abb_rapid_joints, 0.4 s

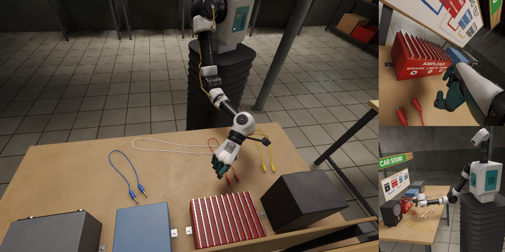R joints 25 9 65 -46 -68 78, 559 -438 80, 18 -30 -94, 32 -88 34, 18, tips 17 24 106, 17 70 107, 6 44 74, -10 40 66, -22 38 60. Torso joints 444. Base. Camera 752 -739 716, -56 38 -74, 53 85 3
MoveAbsJ [25.3,8.6,65.4,-46.0,-68.1,78.1], vmax, fine, tool0;
g_MoveTo 17.8;
Set_thumb [17.0,24.1,106.3];
Set_index [17.0,70.2,107.3];
Set_middle [6.1,43.5,74.5];
Set_ring [-9.8,40.4,66.0];
Set_little [-21.7,38.5,59.5];
Set_torso [444.4];
Set_base [0.0,0.0,0.0];

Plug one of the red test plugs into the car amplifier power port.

MoveAbsJ [28.5,6.5,64.1,-43.7,-77.0,96.5], vmax, fine, tool0;
Set_thumb [17.0,23.9,106.4];
Set_index [17.0,70.3,107.3];
Set_middle [6.1,43.6,75.3];
Set_ring [-10.1,40.4,66.7];
Set_little [-21.5,38.5,59.6];
Set_base [0.1,0.1,0.0];
